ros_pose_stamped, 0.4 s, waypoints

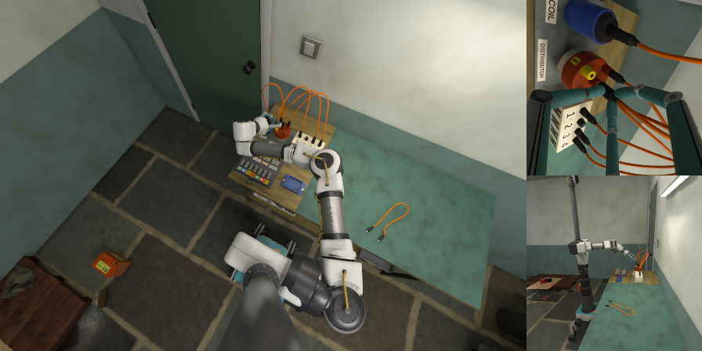R 638 272 182, 76 -18 -63, 60 -20 78, 13, tips 0 -21 199, 9 2 197, -8 1 196. Base. Camera 43 27 1068, 32 17 -93, 47 -88 0
pose: {position: {x: 0.6375, y: 0.2715, z: 0.1819}, orientation: {x: 0.722, y: 0.540, z: 0.278, w: 0.332}}
gripper: {position: 0.0131}
thumb: {thumb_x: 0.0000, thumb_y: -0.0213, thumb_z: 0.1992}
index: {index_x: 0.0093, index_y: 0.0017, index_z: 0.1967}
middle: {middle_x: -0.0080, middle_y: 0.0009, middle_z: 0.1957}
base: {forward: 0.0000, left: 0.0000, turn_left: 0.000}

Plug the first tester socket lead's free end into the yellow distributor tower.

pose: {position: {x: 0.6469, y: 0.2702, z: 0.1696}, orientation: {x: 0.720, y: 0.541, z: 0.281, w: 0.332}}
gripper: {position: 0.0104}
thumb: {thumb_x: 0.0000, thumb_y: -0.0191, thumb_z: 0.1998}
index: {index_x: -0.0066, index_y: -0.0014, index_z: 0.1906}
middle: {middle_x: 0.0080, middle_y: -0.0022, middle_z: 0.1896}
base: {forward: 0.0001, left: 0.0001, turn_left: 0.000}
